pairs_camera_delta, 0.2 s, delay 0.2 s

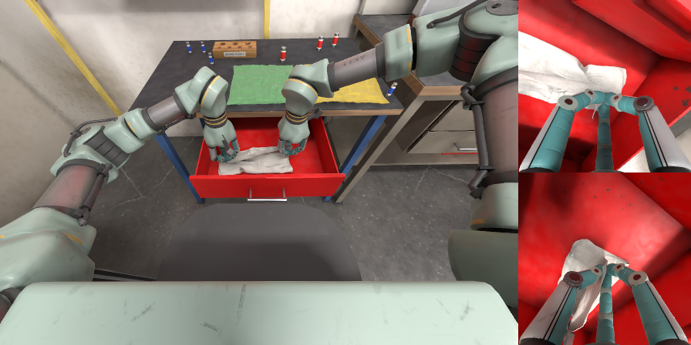R 101 -77 612, 1 48 88, 7 88 -48, 0, tips 0 -6 148, 8 6 149, -6 6 148. L -113 -52 603, 1 57 82, -55 69 -47, 1, tips 0 8 144, 8 -2 143, -8 -6 145. Base. Head 0 55. Camera 1188, -1 -57 -82

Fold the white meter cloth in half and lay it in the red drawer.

R: position x=-3 y=-7 z=+28 rotation rx=+3.4 ry=-0.9 rz=-1.5 grip=+16 thumb thumb_x=+0 thumb_y=+19 thumb_z=-11 index index_x=-23 index_y=-15 index_z=-17 middle middle_x=+21 middle_y=-15 middle_z=-16 | L: position x=-3 y=-5 z=+24 rotation rx=+0.1 ry=+0.0 rz=+0.0 grip=-1 thumb thumb_x=+0 thumb_y=-10 thumb_z=-6 index index_x=-13 index_y=+5 index_z=-8 middle middle_x=+14 middle_y=+9 middle_z=-10 | base forward=+0 left=+0 turn_left=+0.0
